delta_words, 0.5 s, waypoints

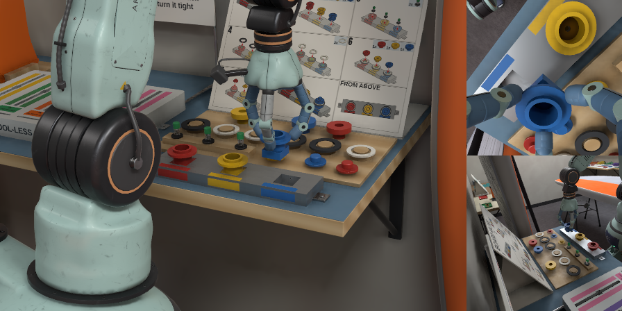R 48 493 1188, 0 100 1, 28 -1 96, 45, tips 0 -31 146, 26 15 146, -27 15 146. Camera 1431, -2 41 91, 100 4 0

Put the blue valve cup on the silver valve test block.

R right 13 down 20 near 35 tipaway 0 close 14t500509497i489494496m511494496
